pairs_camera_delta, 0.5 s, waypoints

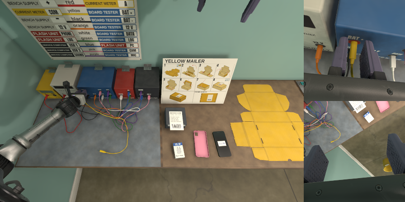R 172 -224 329, 0 48 88, 90 38 -21, 94. L -424 -49 837, 0 -49 87, 100 0 0, 22. Base. Camera 824, 0 -48 -88

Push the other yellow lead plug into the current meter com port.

R: position x=+0 y=+0 z=+0 | L: position x=+20 y=+38 z=-45 rotation rx=-0.4 ry=-4.0 rz=-7.3 | base forward=+0 left=+0 turn_left=+0.0
